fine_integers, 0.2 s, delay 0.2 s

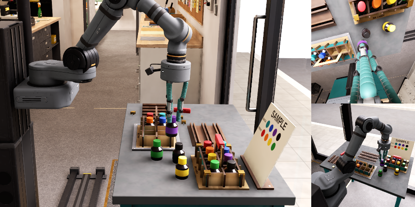R 539 -217 156, -3 0 -100, 49 -87 -2, 26. Base. Camera 442 -1533 620, 3 95 -30, 100 -2 2
53867,-21684,15585,-30249,-8010,467,2577,0,0,0

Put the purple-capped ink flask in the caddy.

53715,-10788,14238,-30207,-8093,800,2107,1,8,0
